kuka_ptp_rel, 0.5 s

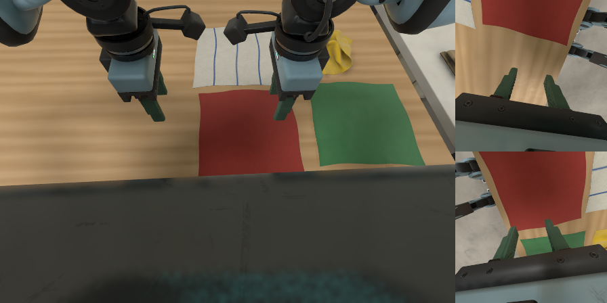R joints 134 33 -103 119 -78 81 -6, 407 -110 986, 1 -1 -100, 100 0 1, 50. L joints 131 33 -99 118 101 -84 -7, 413 111 990, 1 0 -100, -100 0 -1, 50. Torso joints 418. Base. Head -3 66. Camera 167 -3 1302, 41 -2 -91, -5 -100 0

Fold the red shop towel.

SET_base({forward -6.1, left -38.1, turn_left 0.00})
